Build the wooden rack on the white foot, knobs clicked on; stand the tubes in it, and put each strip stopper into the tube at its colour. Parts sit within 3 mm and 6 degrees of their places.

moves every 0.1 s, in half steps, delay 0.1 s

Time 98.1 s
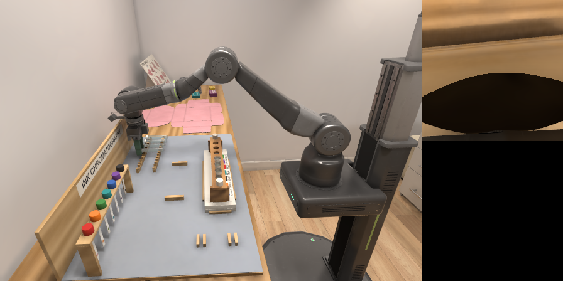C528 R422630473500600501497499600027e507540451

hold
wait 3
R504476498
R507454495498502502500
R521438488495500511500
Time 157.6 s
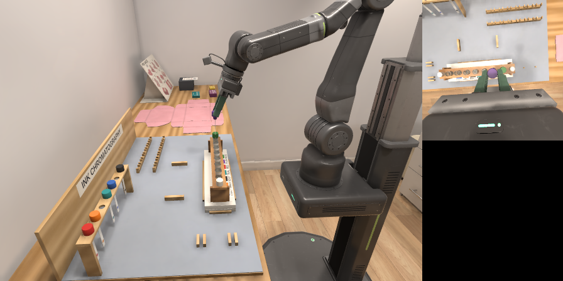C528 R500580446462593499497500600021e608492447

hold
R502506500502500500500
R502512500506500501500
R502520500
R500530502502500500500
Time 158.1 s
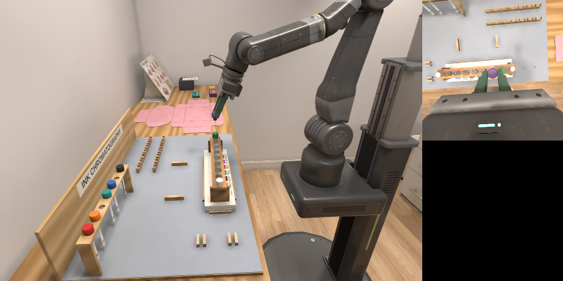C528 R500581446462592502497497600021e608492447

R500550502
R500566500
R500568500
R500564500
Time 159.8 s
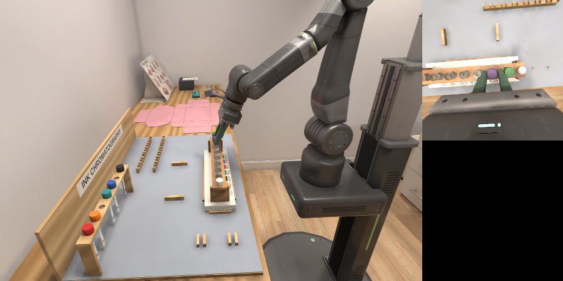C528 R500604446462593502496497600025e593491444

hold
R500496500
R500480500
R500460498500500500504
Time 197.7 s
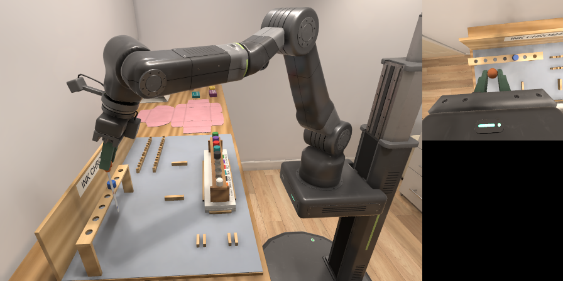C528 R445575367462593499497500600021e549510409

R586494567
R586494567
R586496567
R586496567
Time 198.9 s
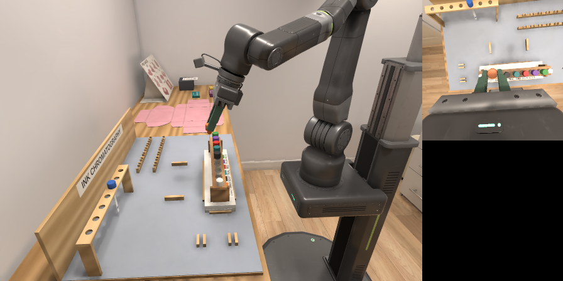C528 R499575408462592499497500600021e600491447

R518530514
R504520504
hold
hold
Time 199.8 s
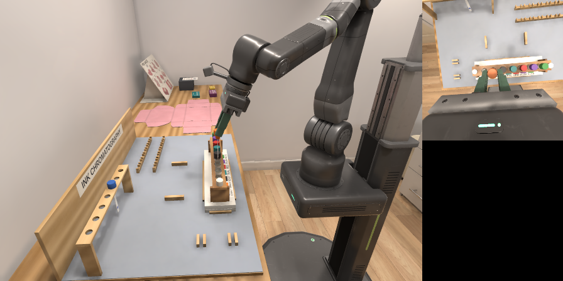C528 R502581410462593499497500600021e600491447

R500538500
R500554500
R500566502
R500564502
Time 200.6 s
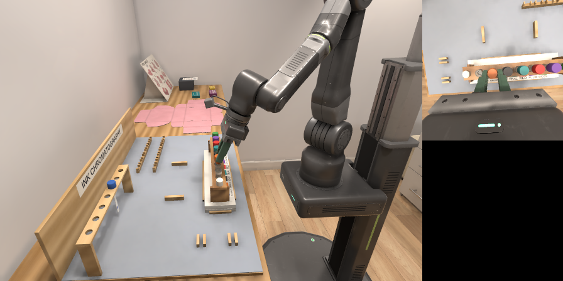C528 R502603410462593499497500600021e590492439

R502518502
hold
R500516502
hold
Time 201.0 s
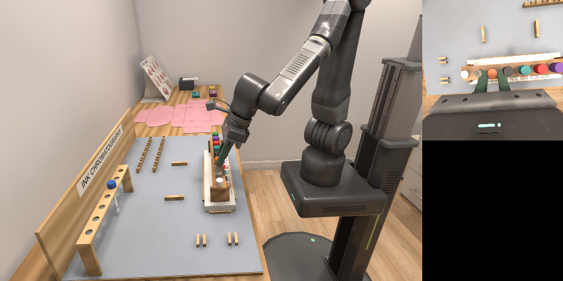C528 R502604410461592499497500600021e589492439

hold
R500508502
R500502502502500498510
R500500502502500498504
hold
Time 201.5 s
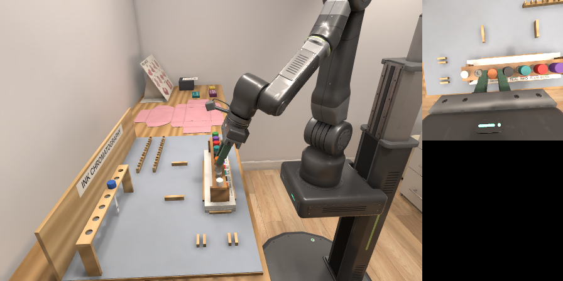C528 R502604410462592499497499600021e590492439

hold
hold
hold
R500496500
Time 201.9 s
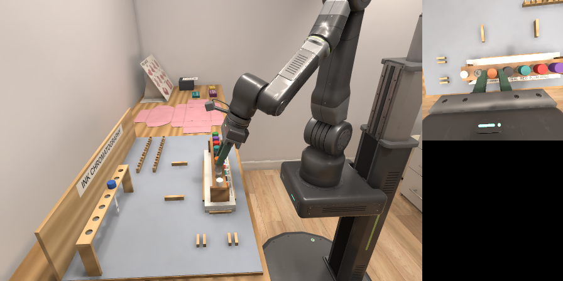C528 R502604410462593500497499600025e589492439

R500480500
R496460498500500500504
R481452494
R460456486
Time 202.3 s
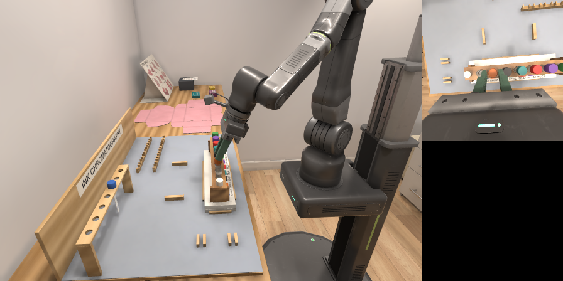C528 R500596409462593499497499600025e592492441

R433472478
R414486470
R403494465
R401498465
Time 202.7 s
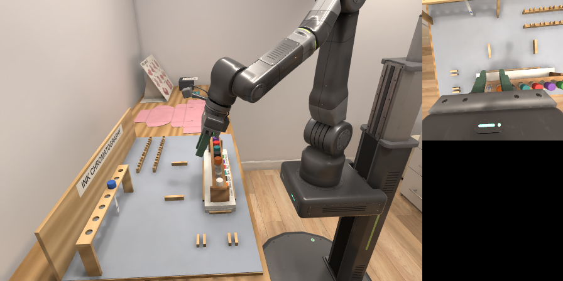C528 R482592403463593500497499600029e579493433

R404500467
R406500467
R404500467
R403500465
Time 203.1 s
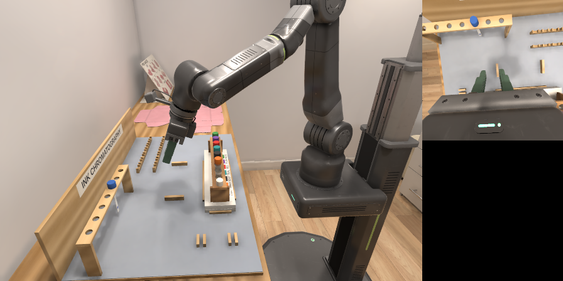C528 R460593395463593500497499600029e561500423

R406500467
R408502468
R414510472
R425518476
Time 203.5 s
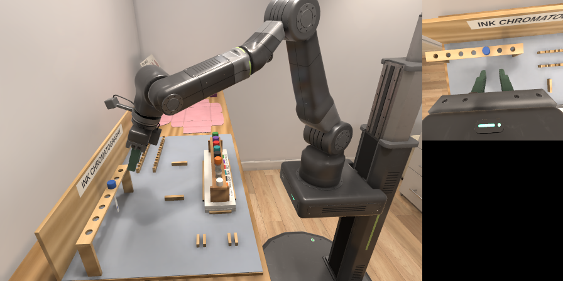C528 R439594388463593500497499600029e544510416

R448526486
R471528493
R490516499
R498502502
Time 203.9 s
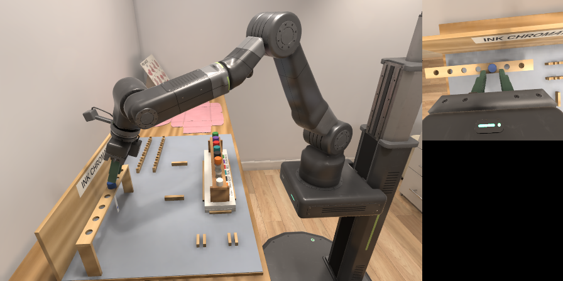C528 R431600386463593500497499600029e537516412

R502498504498500500500
hold
hold
hold
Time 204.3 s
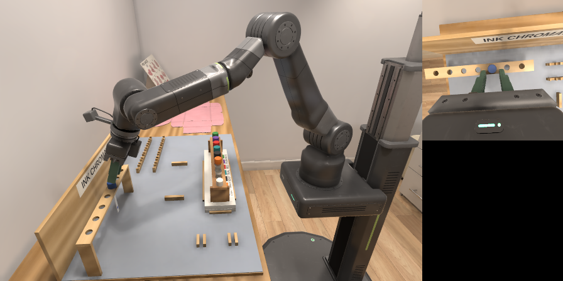C528 R431599386463593499497500600029e537516413

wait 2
R496512500
R490526501
R490528501
R492520501
R498510500
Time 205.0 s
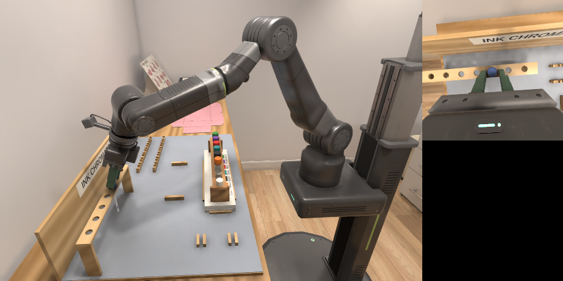C528 R429605386463593499497500600029e533519411

R500502502
hold
R502498502500500500471
hold
hold
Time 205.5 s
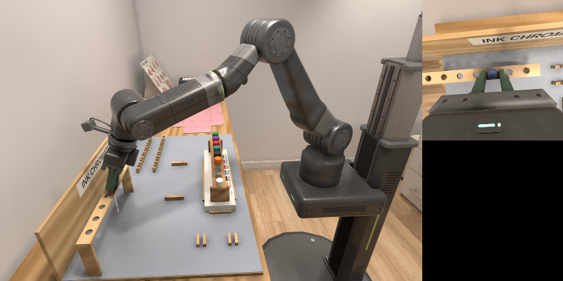C528 R428606386463593499497500600029e533519411

hold
hold
hold
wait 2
R502476502
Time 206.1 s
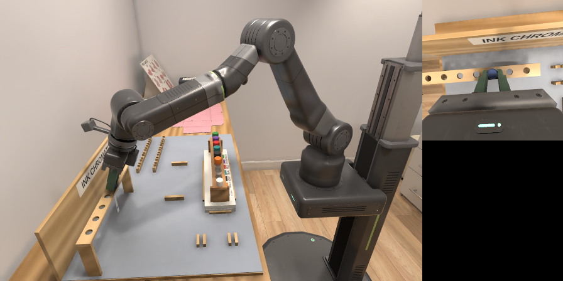C528 R428606386463593499497500600021e533519411

R502452502
R502426502
R502410502
R504408504
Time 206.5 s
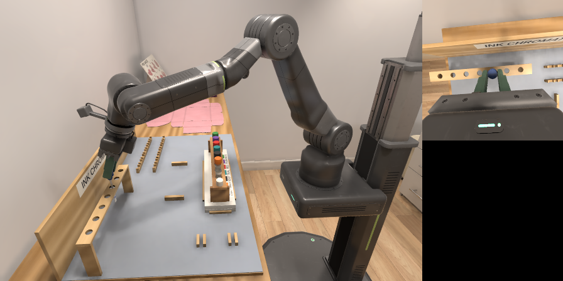C528 R428591386463593499497500600021e537516413

R511418505
R529436509
R556452512
R581470519
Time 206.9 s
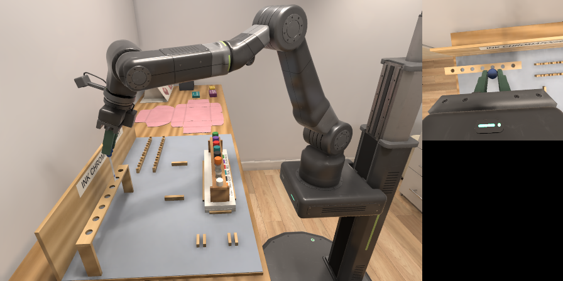C528 R435577387462593499497500600021e544510416

R597484523
R601492525
R601494523
R603494522
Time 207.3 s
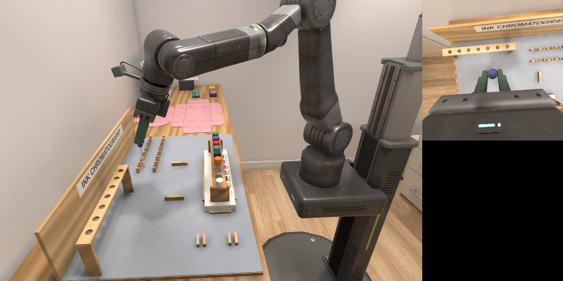C528 R457574392462593499497500600021e563499424

R603494522
R603494524
R603496524
R601496525
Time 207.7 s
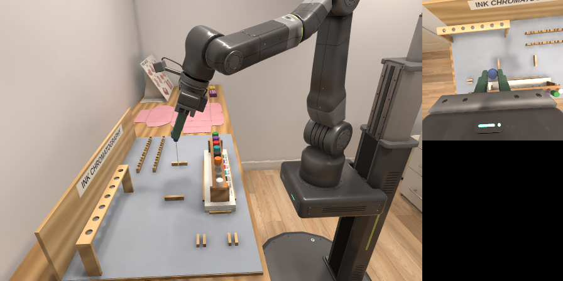C528 R480573396462593499497500600021e582493434

R599498523
R589508520
R572518516
R546526511
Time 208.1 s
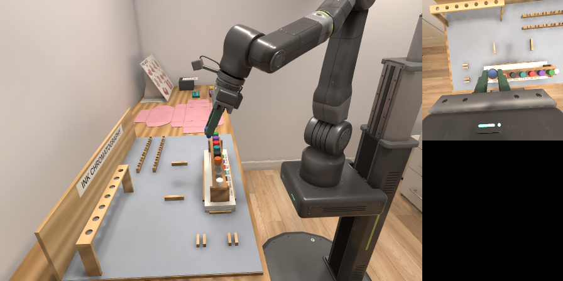C528 R499575401462593499497500600021e597491444

R523530505
R506520501
hold
hold
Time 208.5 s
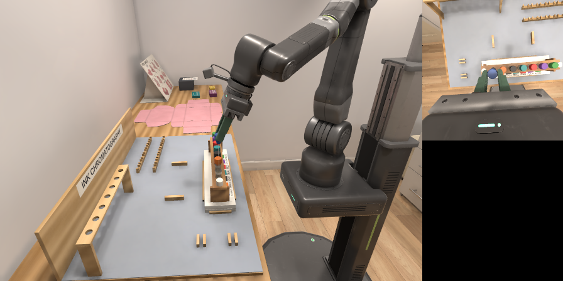C528 R502579401463593499497500600021e598491445

hold
hold
hold
R498502500
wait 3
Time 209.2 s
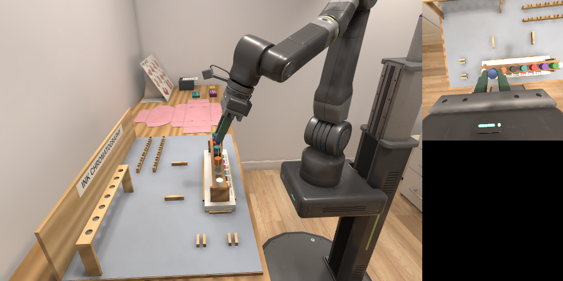C528 R502580401463593499497500600021e597491445

R500508500
R500518500500500502500
R500530500
R502540502
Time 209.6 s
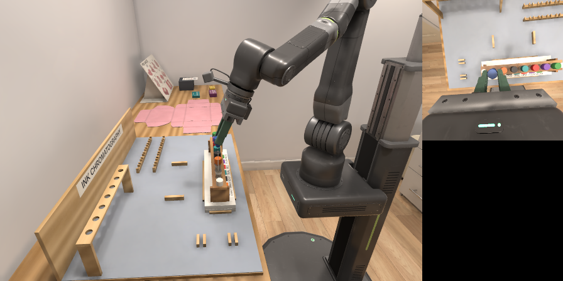C528 R502584401462592499497499600021e596491444

R500554502
R500566500
R500564500
R502552502
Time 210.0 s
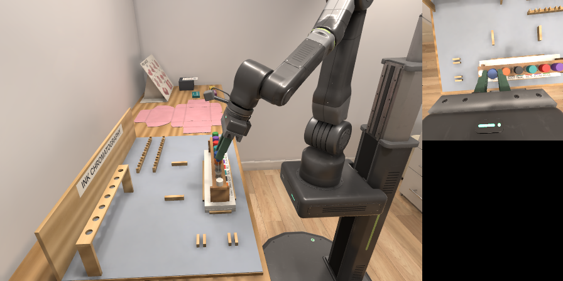C528 R502597401462592499497499600021e590492439

R502540502
R500530502
R500522502
R500516500
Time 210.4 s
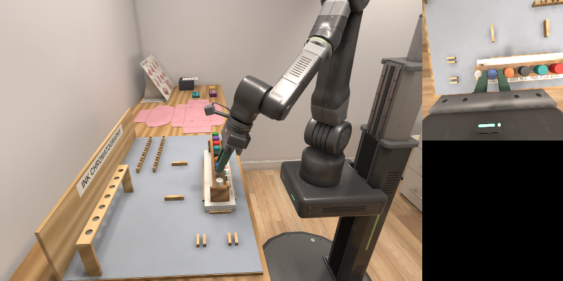C528 R501604401461592499497500600021e587492436

R502516502
hold
hold
hold
R498508502
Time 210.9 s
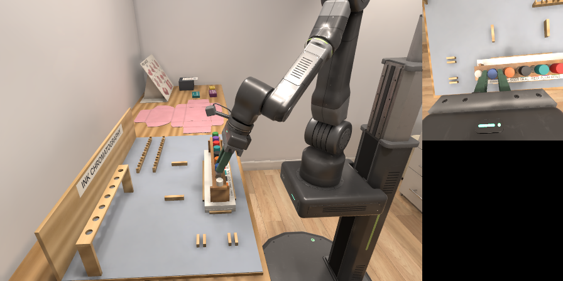C528 R502604401461592499497500600021e587492436

R498504502500500498510
R500502502500500498504
hold
hold
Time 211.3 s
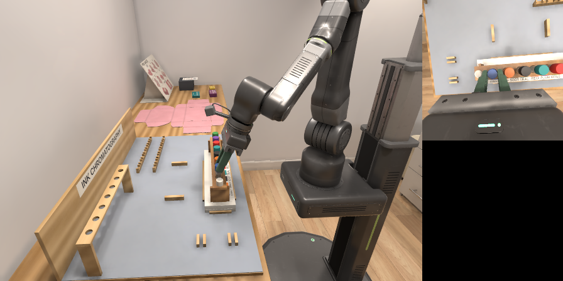C528 R502604401462592499497500600025e587492436

hold
hold
R500496500
R500482500
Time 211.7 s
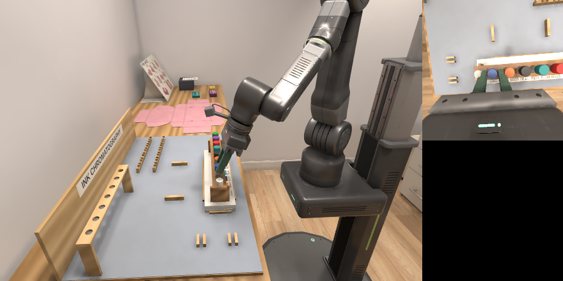C528 R502604401462592499497500600025e587492436

R502464502500500500534
R514444502
R530434503
R547436503
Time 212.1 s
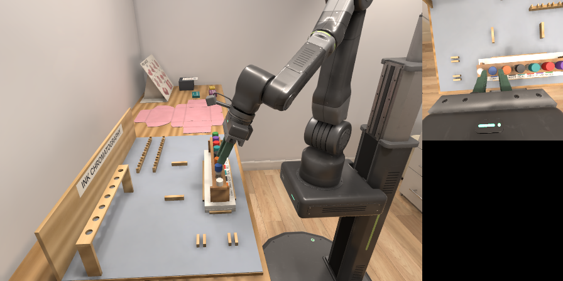C528 R505593401462592499497500600044e595491442

R555444504
R547458503
R532474502
R516488500
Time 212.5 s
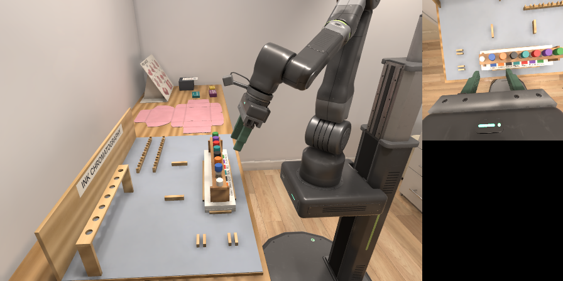C528 R515583401462592499497500600059e604492452

hold
hold
hold
hold
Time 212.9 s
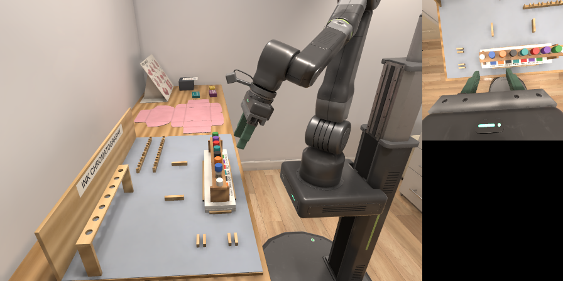C528 R516583401462592499497500600059e605492453

hold
hold
hold
hold
